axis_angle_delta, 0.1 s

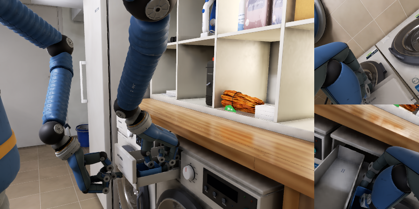R 648 228 767, 3 18 -98, 100 -7 2, 18, tips 26 52 198, 41 96 199, 11 97 199, -19 67 95. L 507 310 726, 96 -10 -25, 25 -5 97, 0, tips 37 -70 129, 32 -77 199, 10 -70 120, -18 -64 107. Camera 231 -592 1162, 45 88 -15, 89 -45 0

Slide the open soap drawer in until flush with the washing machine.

right position: 0.0 0.0 0.0; gripper: 2.3; thumb: 0.0 -0.1 0.0; index: 0.0 0.4 0.0; middle: 0.0 0.3 0.0; ring: 0.0 -0.1 0.9
left position: 0.0 0.0 0.0; thumb: 0.0 0.0 0.0; index: 0.0 0.1 0.0; middle: 0.0 0.0 0.0; ring: 0.0 0.0 0.0
